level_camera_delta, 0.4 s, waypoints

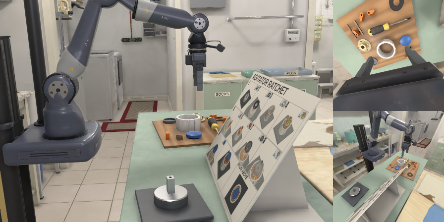R 112 202 1250, 0 100 1, 4 1 -100, 92. Base. Camera 1269, -1 23 97, 100 3 0

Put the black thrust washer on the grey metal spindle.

R591548455499498500488 B500500500
